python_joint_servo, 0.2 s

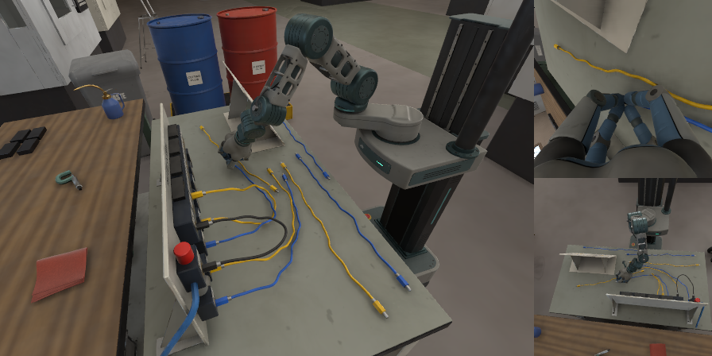R joints 36 -52 42 109 40 15 -72, 634 -186 46, 29 -55 -78, 37 82 -44, 7, tips 0 -10 157, 16 0 155, 0 16 155, -9 0 158. Torso joints 584. Base. Camera 693 653 632, -18 -74 -65, -96 28 -6
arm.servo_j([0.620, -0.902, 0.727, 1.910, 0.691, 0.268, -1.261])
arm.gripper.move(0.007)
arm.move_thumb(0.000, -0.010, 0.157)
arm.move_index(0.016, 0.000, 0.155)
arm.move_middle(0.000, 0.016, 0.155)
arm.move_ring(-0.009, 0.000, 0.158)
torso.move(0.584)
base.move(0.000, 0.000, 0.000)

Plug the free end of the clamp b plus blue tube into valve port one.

arm.servo_j([0.618, -0.901, 0.691, 1.916, 0.698, 0.292, -1.281])
arm.gripper.move(0.000)
arm.move_thumb(0.000, 0.001, 0.151)
arm.move_index(0.004, 0.000, 0.149)
arm.move_middle(0.000, 0.005, 0.149)
arm.move_ring(0.010, 0.000, 0.147)
